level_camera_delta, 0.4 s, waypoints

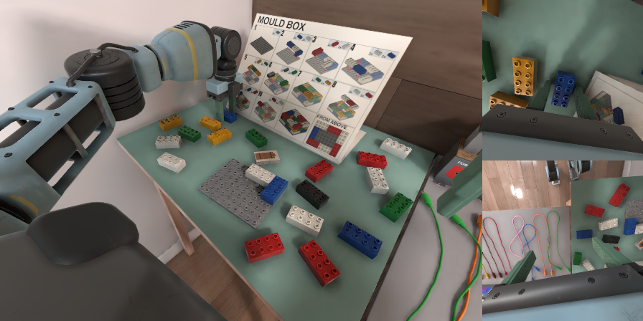R 251 165 79, 0 100 0, -82 0 57, 110. L -49 357 592, -2 100 0, 63 1 77, 45. Base. Head 35 44. Camera 374, 0 69 72, 100 0 0

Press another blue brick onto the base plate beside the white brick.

L500500500500500500456 B500500500
